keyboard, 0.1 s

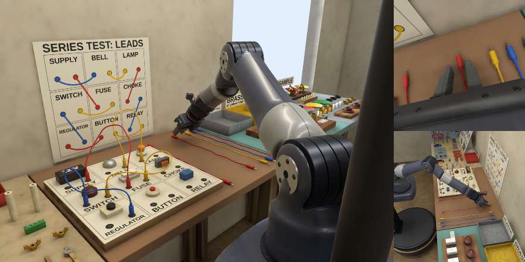R -75 430 1167, -50 71 50, 72 1 70, 24. Base. Camera 467, 0 34 94, 100 0 0

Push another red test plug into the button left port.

> a4 f6 w4
